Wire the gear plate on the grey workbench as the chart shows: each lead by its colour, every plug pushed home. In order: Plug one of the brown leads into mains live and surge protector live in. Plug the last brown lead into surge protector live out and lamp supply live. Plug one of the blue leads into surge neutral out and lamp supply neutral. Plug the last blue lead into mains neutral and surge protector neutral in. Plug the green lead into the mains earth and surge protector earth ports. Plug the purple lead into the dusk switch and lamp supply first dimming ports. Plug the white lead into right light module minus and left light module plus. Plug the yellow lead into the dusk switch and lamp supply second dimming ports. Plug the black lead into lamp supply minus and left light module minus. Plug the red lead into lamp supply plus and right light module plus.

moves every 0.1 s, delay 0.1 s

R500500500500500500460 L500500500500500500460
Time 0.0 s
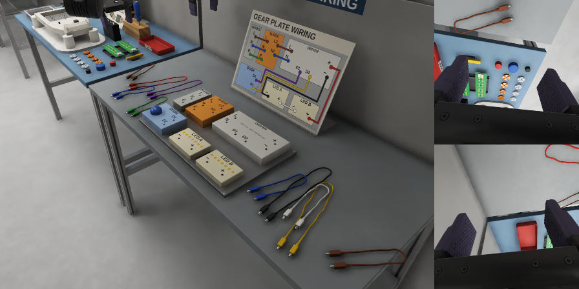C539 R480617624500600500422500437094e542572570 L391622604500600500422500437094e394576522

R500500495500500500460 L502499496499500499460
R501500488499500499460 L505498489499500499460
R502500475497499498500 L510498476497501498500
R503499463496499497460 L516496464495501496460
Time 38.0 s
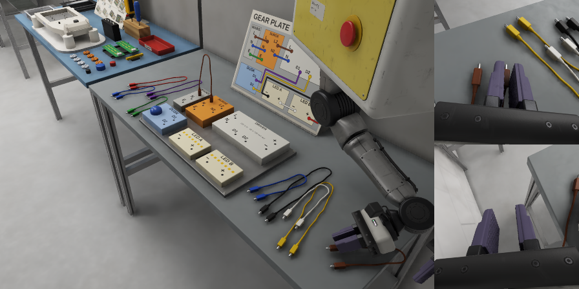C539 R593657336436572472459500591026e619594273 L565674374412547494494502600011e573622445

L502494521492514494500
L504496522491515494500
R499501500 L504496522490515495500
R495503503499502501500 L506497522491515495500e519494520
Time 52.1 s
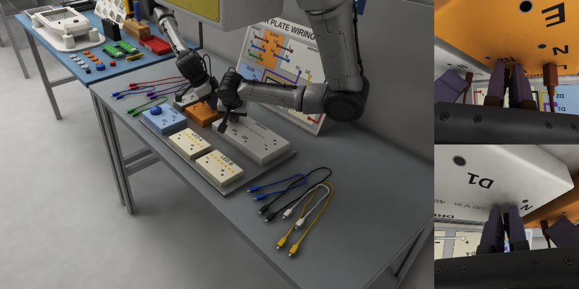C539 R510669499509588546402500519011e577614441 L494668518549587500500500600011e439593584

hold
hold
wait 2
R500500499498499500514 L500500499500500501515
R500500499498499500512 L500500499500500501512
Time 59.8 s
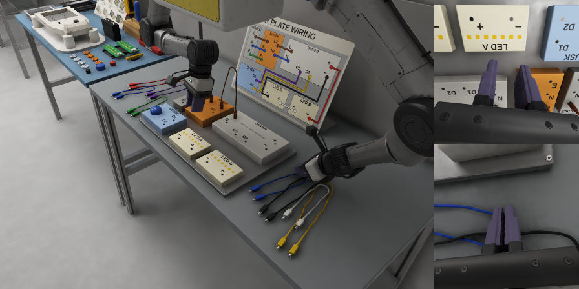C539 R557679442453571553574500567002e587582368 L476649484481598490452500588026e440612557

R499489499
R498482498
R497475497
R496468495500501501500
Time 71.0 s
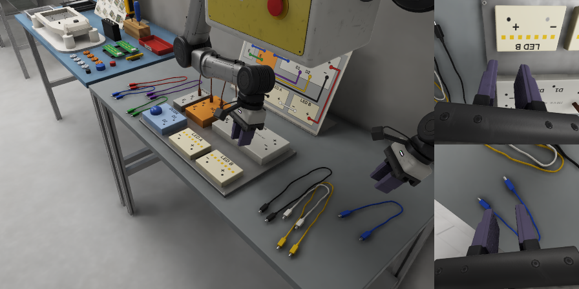C539 R591651399453588501501500600025e634573329 L511649441481598490452500588026e475612513

R464496491501474492500
R463498492502474492500
R463500491503474492500
R463500491504475492500
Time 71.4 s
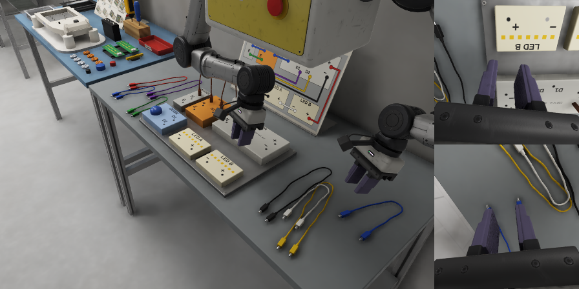C539 R576649395467593487462500592025e630582332 L511649441481598490452500588026e475612513

R465499491504476493500
R466499491504476493500
R473500493504480495500
R481500494503487497500
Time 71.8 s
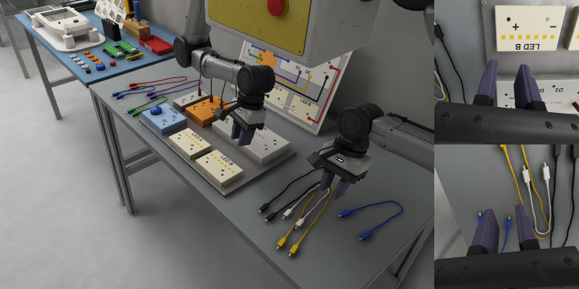C539 R562649391481597484434500575025e622593336 L511649441481598490452500588026e475612513

R491500496501493498500
hold
hold
R500500500
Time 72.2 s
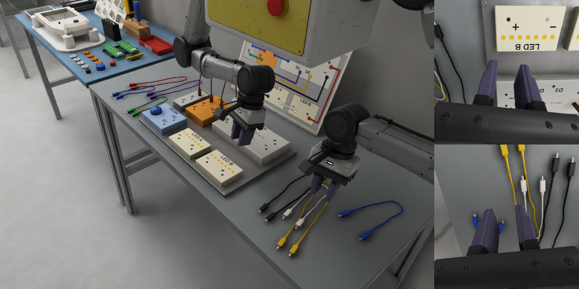C539 R557649390487598484424500565025e618596337 L511649441481598490452500588026e475612513

hold
B500496500
B501485500
B501471500
B500458500
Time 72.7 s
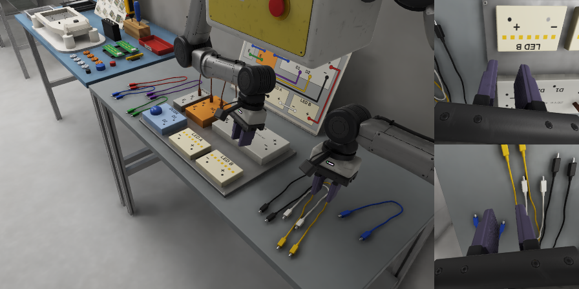C539 R558649388486598484424500565025e620596335 L512649439481598490452500588026e477612511

B500448500
B500443501
B500442501
B500446500
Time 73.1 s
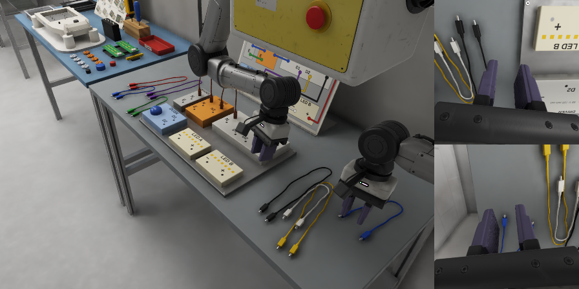C539 R572649371487598484424500565025e633596319 L527649422481598490452500588026e490612495

B501453500
B501464500
B499478500
hold
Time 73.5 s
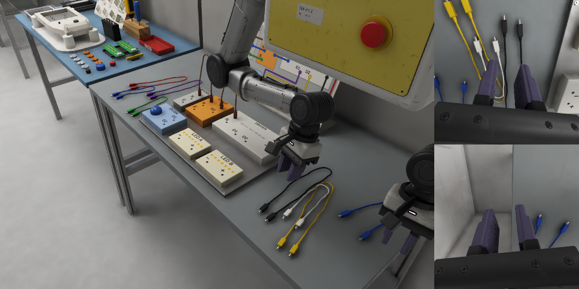C539 R586649354487598484424500565025e647596302 L541649405481598490452500588026e504612478

hold
hold
hold
R500500498500500500500
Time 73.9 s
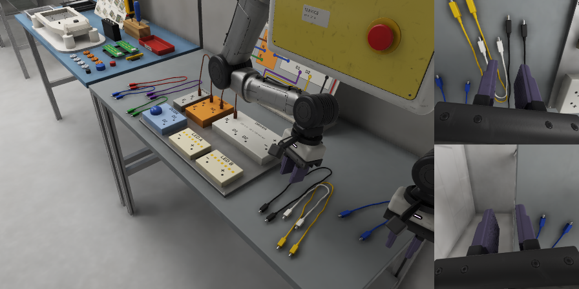C539 R586649354486598484424500565025e648596301 L541649405481598490452500588026e505612477

hold
hold
hold
R502501502499501501500 L506502502498500503500
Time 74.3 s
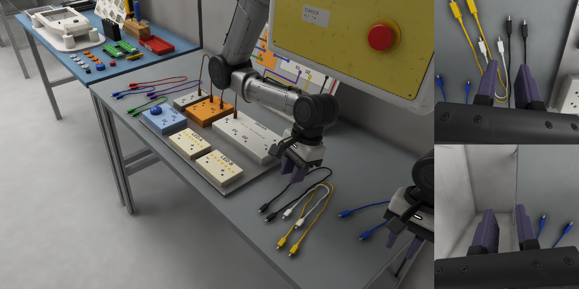C539 R586649353486598484424500565025e648596301 L541649404481598490452500588026e505612477

R505502505497501503500 L514506504496501507500
R511504509494502506500 L525511507494502512500
R515505512491504508500 L534515510492502517500
R519507516489505510500 L540518512490503519500
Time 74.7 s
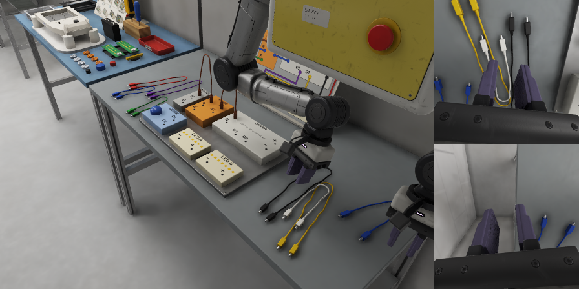C539 R588650355481596480426500567025e650596303 L547652406471594485453500588026e510613477

R521508518488505512500 L541518512489503520500e545506499
R522509519487506514500 L540519510490502520500e552502502
R522508518487506514500 L539519509491502519500e556498503
R519507516489505512500 L534520509493502516500e550496500
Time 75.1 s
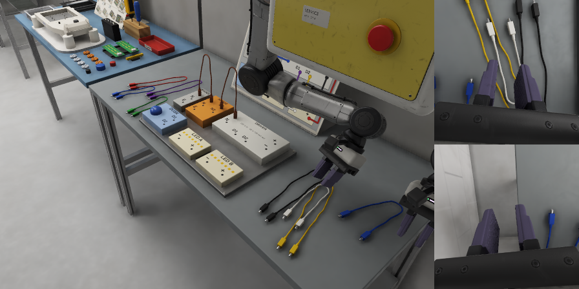C539 R597654363463586465431500573025e656597310 L564660411444578473457500590026e530616478

R515506513492504510500 L527520508494501512500e537498494
R510505508494503508500 L518515505496501508500
R506503506496502505500 L511510503498501504500
R503501503
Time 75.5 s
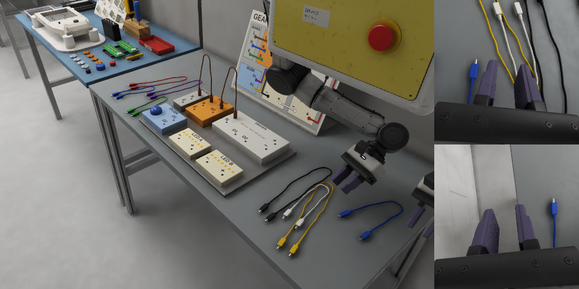C539 R604656369448573457436500577025e658598316 L577668414429562468459500591026e547615476

hold
hold
hold
L501502495500500502500
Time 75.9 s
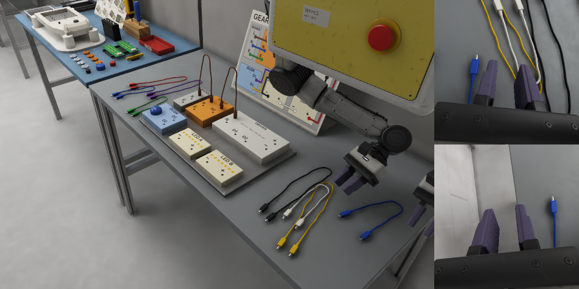C539 R605657369446572456437500578025e659598317 L578669415428562468459500591026e548615475

L503503488499500505500
L504504479497500509500e519501484
L505506474495499510500e524500480
R500500500 L505508478496499509500
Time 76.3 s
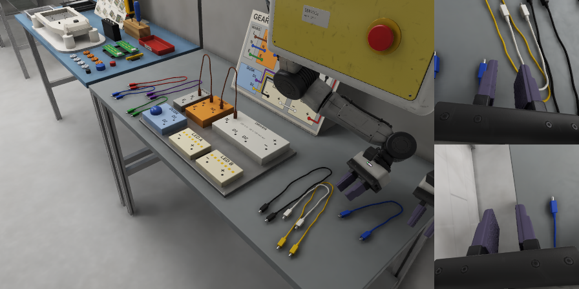C539 R605657369446572456437500577025e659598317 L579671409424555466459499591026e553616470

L502509484497500507500
L500511491
L499511497
L499508500
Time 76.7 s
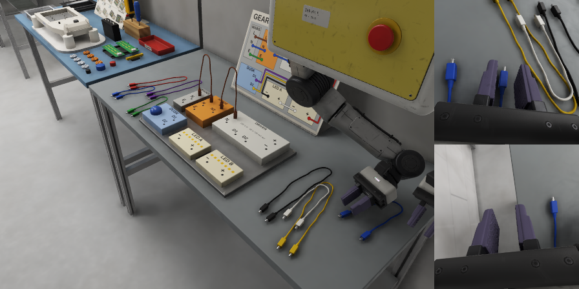C539 R605657369446572456437500577025e659598317 L580675402419545464459500591026e559616462

L499505500
hold
hold
L500500500500500500474
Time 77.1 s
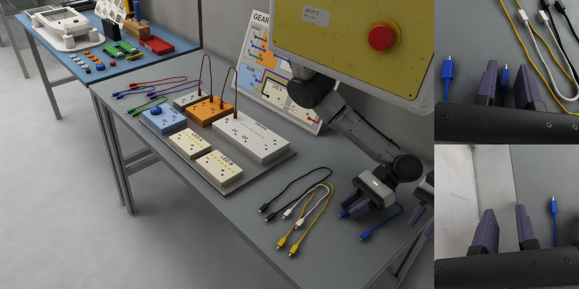C539 R605657369446572456437500577025e659598317 L580677402419545464459500591026e559616460

hold
hold
hold
hold
hold
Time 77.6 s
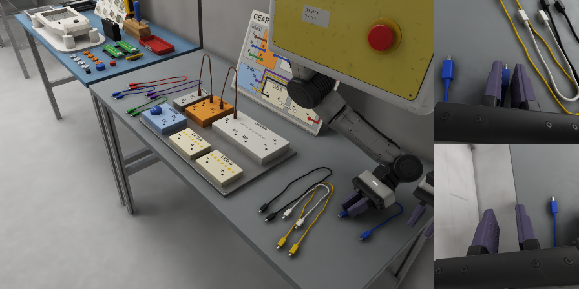C539 R605657369446572456437500578025e659598317 L580677402419545464459500591015e559616460

hold
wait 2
L500496501
L499492503499501499500
L499489508498505497500
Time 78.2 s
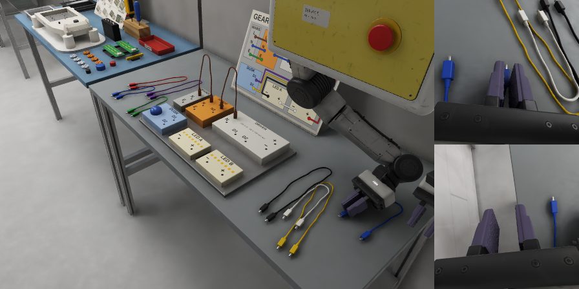C539 R605657369446572456437500578025e659598317 L580677402419545464459500591011e559616461

L499489513497508495500
L498491518495511493500e502494520
L498494522494514491500e509489525
L499496523494515491500e509489524
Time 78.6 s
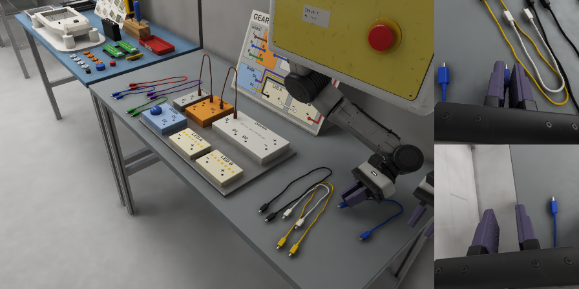C539 R605657369446572456437500578025e659598317 L579673406419549469467505594011e559615467

L500496523493515492500e505491519
L500497522492515493500e502492517
R499501500 L501497522492515493500
R498504502499500501500 L503497522492515493500
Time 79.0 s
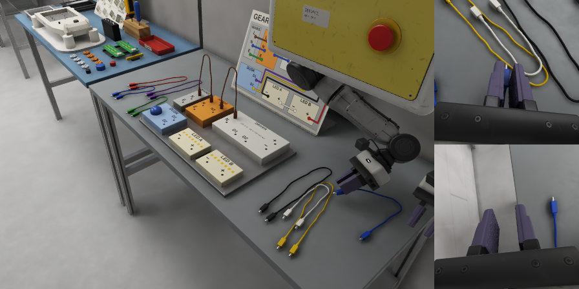C539 R605657369446572456437500578025e659598317 L579671417421558483494520598011e561610477

R496507504499501502500 L504497522492515494500
R492513507498502503500 L505498521492515494500
R488519510496502504500 L506498520492515495500
R486522512496502505500 L506498520492515495500
